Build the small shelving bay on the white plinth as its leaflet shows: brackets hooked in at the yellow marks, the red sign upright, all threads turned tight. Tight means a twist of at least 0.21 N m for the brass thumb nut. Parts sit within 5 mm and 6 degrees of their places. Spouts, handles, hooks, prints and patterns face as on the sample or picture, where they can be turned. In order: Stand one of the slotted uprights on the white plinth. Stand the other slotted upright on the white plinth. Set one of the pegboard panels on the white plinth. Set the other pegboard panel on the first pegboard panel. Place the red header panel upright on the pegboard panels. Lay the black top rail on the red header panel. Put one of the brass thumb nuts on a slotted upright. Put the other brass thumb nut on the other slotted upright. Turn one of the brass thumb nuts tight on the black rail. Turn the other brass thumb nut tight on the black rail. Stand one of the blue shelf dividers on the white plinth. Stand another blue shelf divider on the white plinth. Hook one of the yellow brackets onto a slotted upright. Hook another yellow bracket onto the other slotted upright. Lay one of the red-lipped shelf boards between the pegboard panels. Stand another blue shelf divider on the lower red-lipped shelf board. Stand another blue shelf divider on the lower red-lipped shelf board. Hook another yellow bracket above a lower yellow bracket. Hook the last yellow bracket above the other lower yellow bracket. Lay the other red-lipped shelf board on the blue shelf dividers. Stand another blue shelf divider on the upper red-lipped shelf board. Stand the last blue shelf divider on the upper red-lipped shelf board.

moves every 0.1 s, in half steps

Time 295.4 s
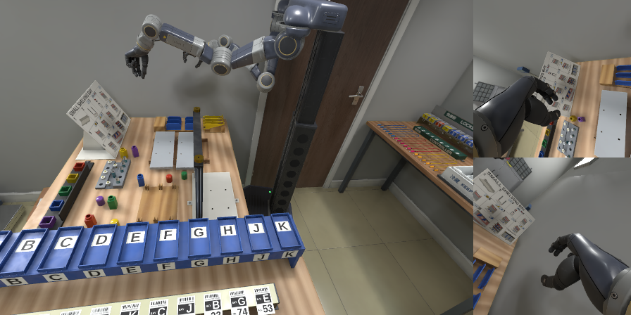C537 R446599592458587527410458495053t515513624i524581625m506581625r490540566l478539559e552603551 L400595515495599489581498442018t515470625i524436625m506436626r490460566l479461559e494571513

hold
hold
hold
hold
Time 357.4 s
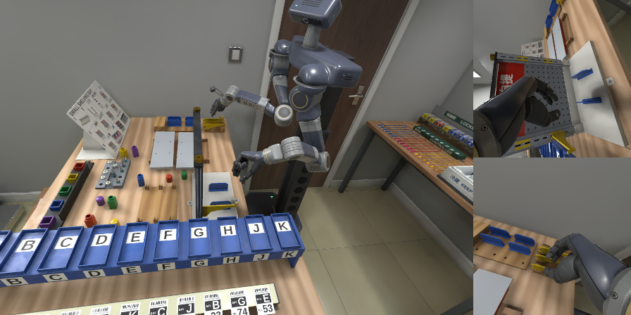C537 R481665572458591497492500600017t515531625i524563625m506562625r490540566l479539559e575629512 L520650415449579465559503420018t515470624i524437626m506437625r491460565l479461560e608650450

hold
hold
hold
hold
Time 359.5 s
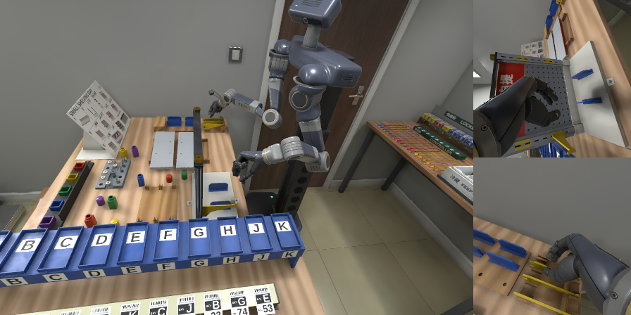C537 R477680594460591494485500599017t515531625i524563625m506562625r490540566l479539559e564641524 L520650416449579465559503420018t515470624i524437626m506437625r491460565l479461560e608650450

R499534507
R500532506
R502528501500500500500
R504526501
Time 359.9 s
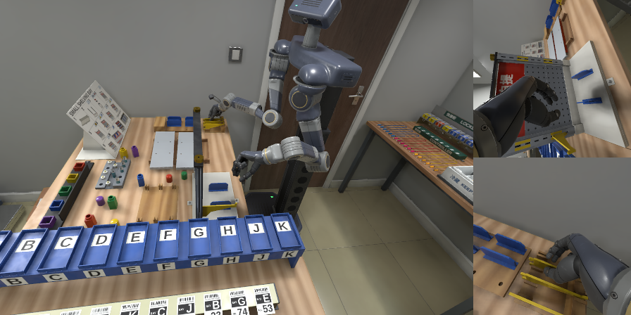C537 R476687595460591493484500599017t515531625i524563625m506562625r490540566l479539559e565642525 L520650416449579465559503420018t515470624i524437626m506437625r491460565l479461560e608650450

R503514503
hold
hold
R502500501
Rt500506499i500496500m500496500
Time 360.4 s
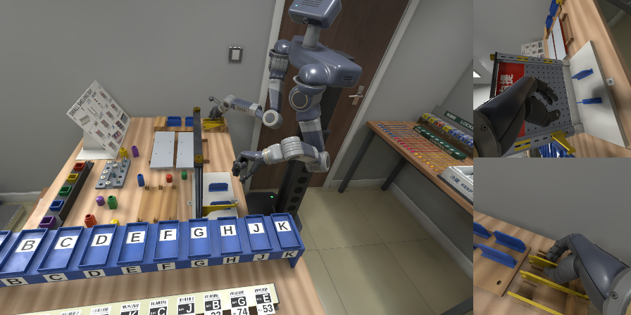C537 R476689595460591493484500599017t515531625i524563625m506562625r490540566l479539559e565642525 L520650416449579465559503420018t515470624i524437626m506437625r491460565l479461560e608650450

Rt500507499i500495500m500495500
Ri500495500m500495500
Rt500499500i500495500m500495500
Ri500495500m500495500
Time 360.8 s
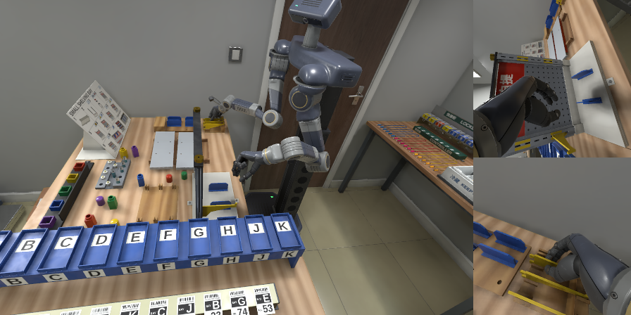C537 R476689595460591493484500599006t515535624i524557625m506556625r490540566l479539559e565642525 L520650416449579465559503420018t515470624i524437626m506437625r491460565l479461560e608650450

Rt500499500i500495500m500495500
Ri500495500m500495500
Rt501508498i499497499m500497498r500500499
Rt500504500i500497500m500498500r500499500
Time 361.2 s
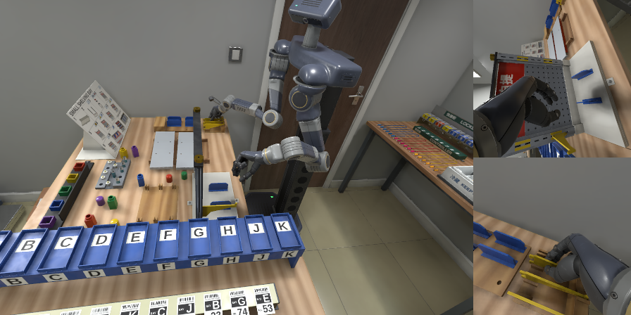C537 R476689595460591493484500599001t515535624i524552625m506552625r490540566l479539559e565642525 L520650416449579465559503420018t515470624i524437626m506437625r491460565l479461560e608650450

R503500497t500505499i499497499m500497499
R502498494t501514495i498491497m499492497r500500498l500500498
Rt503525489i496487493m498487492r500500497
R501500498t503526488i496486493m498485491r500500497l501500497
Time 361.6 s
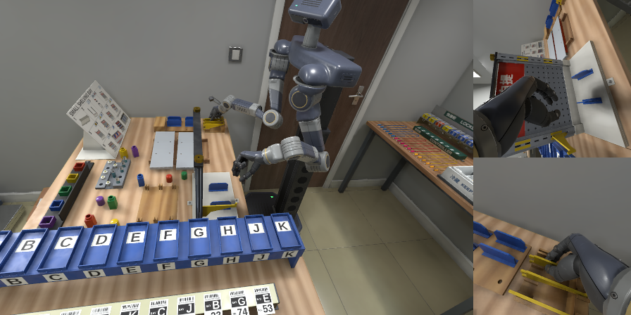C537 R476689594460591494484500599000t515537624i523551625m509551625r490540564l479539558e565642525 L520650416449579465559503419018t515470624i524437626m506437625r491460565l479461560e608650450

Rt503526488i496485493m497485491r500500497
Rm496485492r500500497l501501498
Ri497485494l502498501
Rm498487493
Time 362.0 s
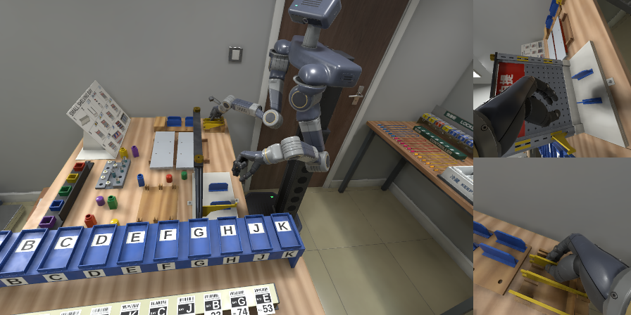C537 R476689594460591494484500599000t515538624i524551626m506551626r490540561l480539556e565642525 L520650416449579465559503419018t515470624i524437626m506437625r491460565l479461560e608650450

Rm498487493
Rl501498502
Ri494488495
Rl502498502
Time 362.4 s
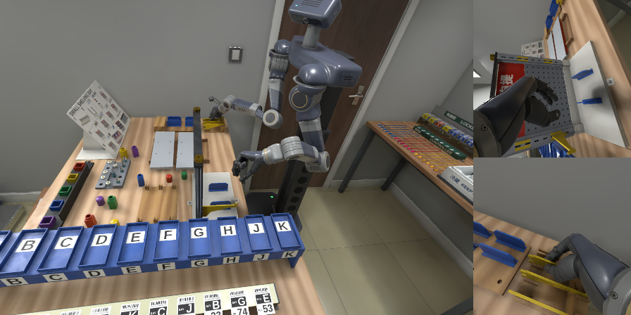C537 R477689594460591494484500599000t516537624i524551626m509551625r490540561l480536558e565642525 L520650416449579465559503419018t515470624i524437626m506437625r491460565l479461560e608650450

hold
hold
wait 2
R503486500
R502470501
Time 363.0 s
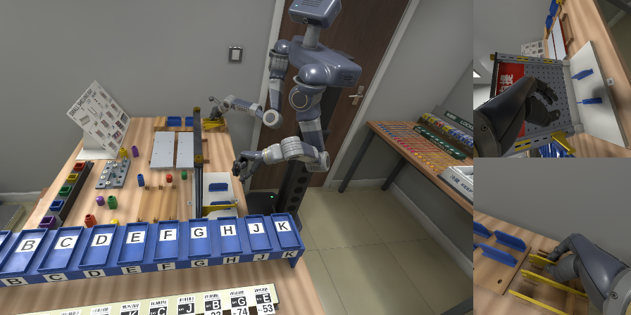C537 R477689594460591494484500599000t516538624i522551626m509551626r490540561l481535559e565642525 L520650416449579465559503420018t515470624i524437626m506437625r491460565l479461560e608650450

R502448501
R501432498e491494495
R490426481
R480428459
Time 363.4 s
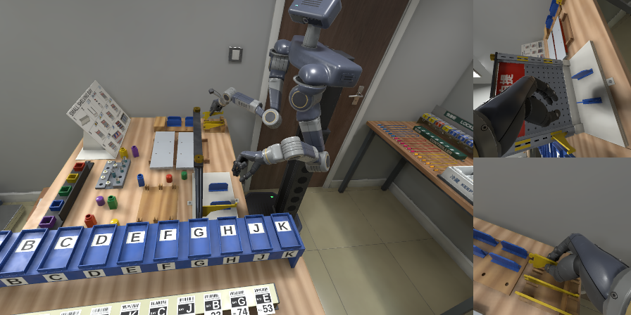C537 R475675592460591493484500599000t516538624i522551626m508550625r490540561l481535559e563640523 L520650416449579465559503420018t515470624i524437626m506437625r491460565l479461560e608650450

R475436437
R477446417
R486458403500500500500
R497468400
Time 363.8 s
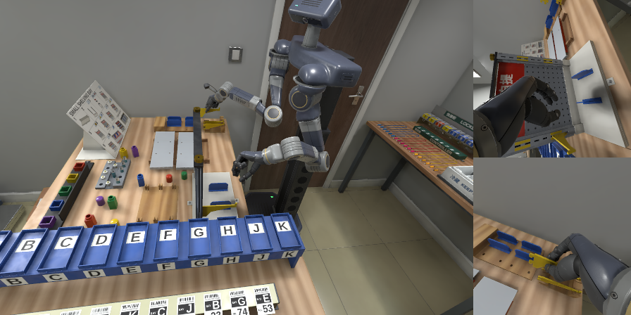C537 R471663575460591494484500599000t516538624i522551626m508550625r490540561l481535559e564632514 L520650416449579465559503420018t515470624i524437626m506437625r491460565l479461560e608650450

R508480399500500500500
R517488398
R522496398
R527500399498500499500
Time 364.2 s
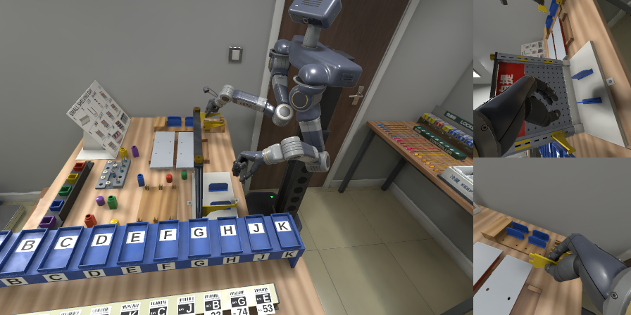C537 R473660552460591494485500599000t516538624i522551626m508550625r490540561l481535559e574628511 L520650416449579465559503420018t515470624i524437626m506437625r491460565l479461560e608650450

R529502399
R531504400e536484494
R531506400e532482493
R532504398e524484494
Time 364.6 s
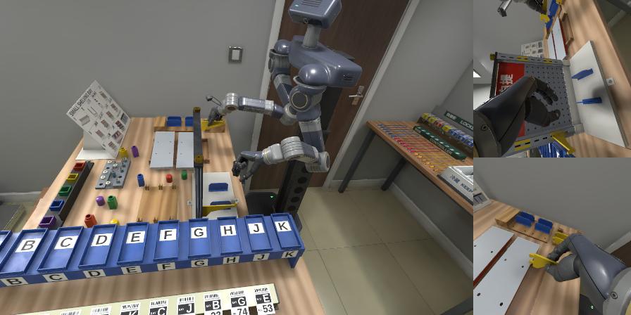C537 R480661529460592494485500599000t516538624i522551626m508550625r490540561l481535559e583625511 L520650416449579465559503420018t515470624i524437626m506437625r491460565l479461560e608650450

R532504398e517484493
R531504400e508482491
R528502400e500478487
R527500399e493476483
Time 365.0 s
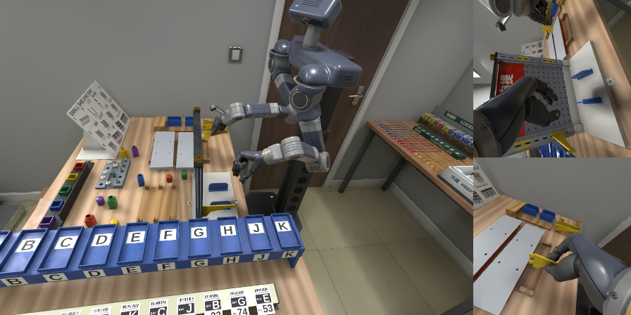C537 R486662507460592494485500599000t516538624i522551626m508550625r490540561l481535559e585621509 L520650416449579465559503419018t515470624i524437626m506437625r491460565l479461560e608650450

R525498397e484474481
R522498398e476470479
R519494398e466466476
R518490399e456464475
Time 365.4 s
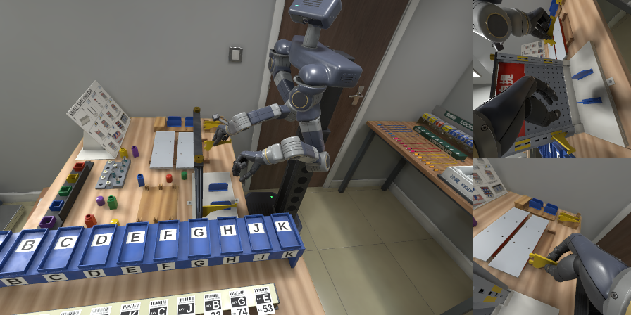C537 R491662484460592494485500599000t516538624i522551626m508550625r490540561l481535559e580614504 L520650416449579465559503420018t515470624i524437626m506437625r491460565l479461560e608650450

R516490408e449464477
R508490423e445464481
R498496448
R488502474
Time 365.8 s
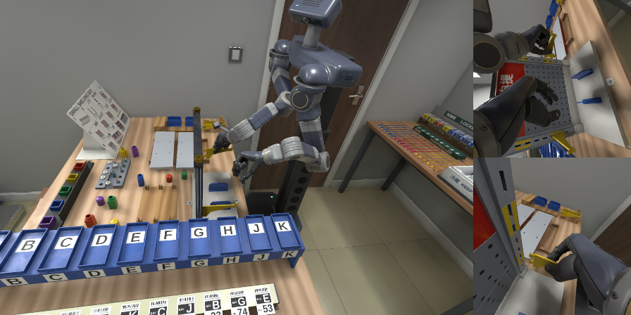C537 R492660467460591494485500599000t516538624i522551626m508550625r490540561l481535559e569607500 L520650416449579465559503420018t515470624i524437626m506437625r491460565l479461560e608650450

R491504492
hold
hold
hold
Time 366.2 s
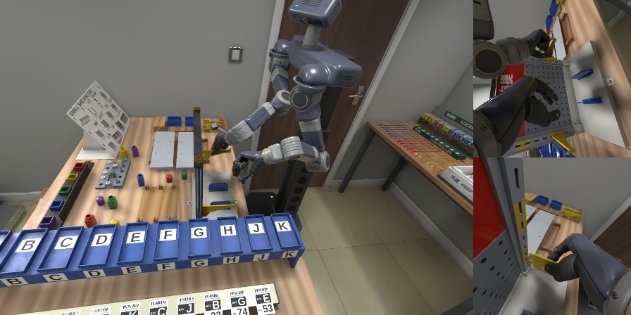C537 R491661465460592494485500599000t516538624i522551626m508550625r490540561l481535559e566607500 L520650416449579465559503419018t515470624i524437626m506437625r491460565l479461560e608650450

R503498503
hold
hold
R503500503504498501500
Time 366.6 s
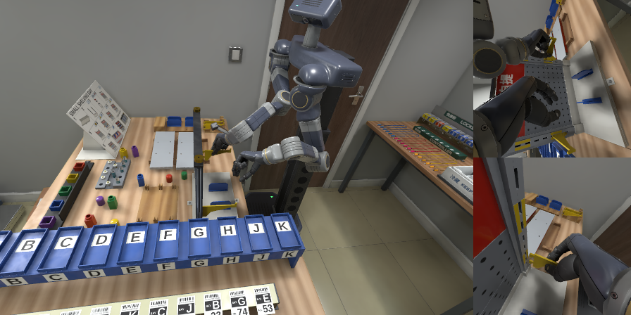C537 R491660465460592494484500599000t516538624i522551626m508550625r490540561l481535559e566607500 L520650416449579465559503420018t515470624i524437626m506437625r491460565l479461560e608650450

R503500503509498502500
R503500503510496504500
R502498501512494505500
R503500503511496502500
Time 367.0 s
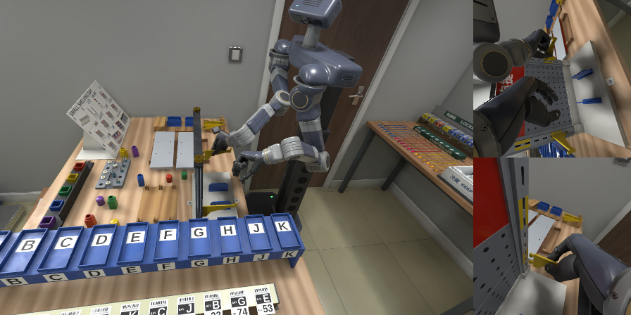C537 R491661465458591500481491598000t516538624i522551626m508550625r490540561l481535559e564607500 L520650416449579465559503420018t515470624i524437626m506437625r491460565l479461560e608650450

R503500503509498502500
R500498503504498501500
hold
hold
hold
